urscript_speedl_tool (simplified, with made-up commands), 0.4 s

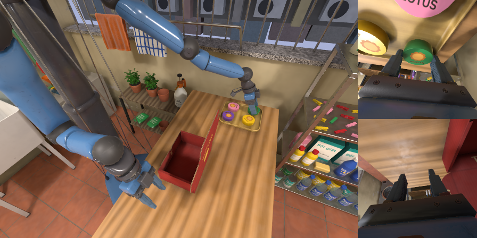R -98 539 189, 45 87 -21, 42 0 91, 50. L 412 641 701, 41 89 -19, 42 0 91, 65. Base. Camera 1574, -3 71 70, 100 5 0

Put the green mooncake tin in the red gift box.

right: speedl(in_tool([0.000, 0.000, 0.000, 0.00, 0.00, 0.00]), a=5)
right: rq_move(118)
left: speedl(in_tool([-0.011, -0.006, -0.041, 0.00, 0.00, 0.00]), a=5)
left: rq_move(96)
set_base([0.000, 0.000, 0.000])
